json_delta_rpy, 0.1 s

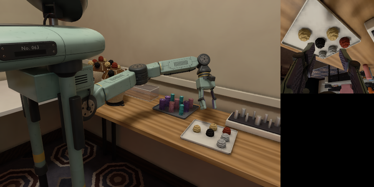R 768 -346 120, -37 -41 -83, 74 -68 0, 50. Base. Camera -214 -633 518, 75 56 -34, 61 -79 3

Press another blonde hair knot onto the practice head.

{"arm": {"position": {"x": -1.2, "y": -8.4, "z": -9.0}, "rotation": {"roll": -0.4, "pitch": 0.5, "yaw": 0.4}}}
